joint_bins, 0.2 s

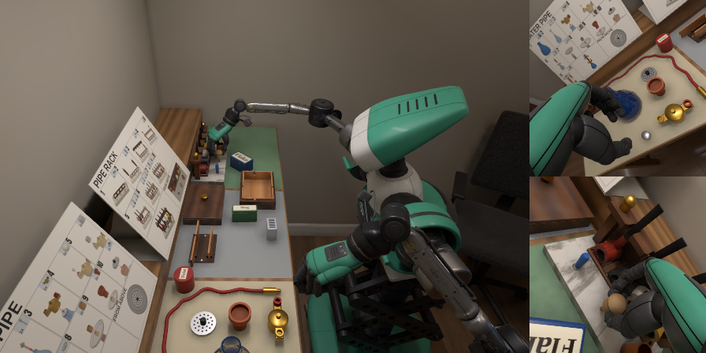R joints 113 69 -95 70 -69 59 146, 636 -447 64, 2 0 -100, 88 48 2, 18, tips 15 28 124, 24 61 125, 6 60 125, -10 43 56, -22 42 50. L joints 110 101 -46 128 102 -95 30, 373 360 262, 0 0 -100, -100 -1 0, 31, tips 15 -24 124, 23 -70 125, 6 -70 125, -10 -41 66, -21 -39 59. Torso joints 130. Base. Camera 533 805 867, -6 -80 -59, -100 4 5

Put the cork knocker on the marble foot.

126 130 127 132 126 123 129 9 128 128 128 128 128 128 128 128 128 128 128 128 128 128 128 128 128 128 128 128 128 128 82 128 128 128 128 128 128 128 128 128 128 128 128 128 128 128 128 128 128 128
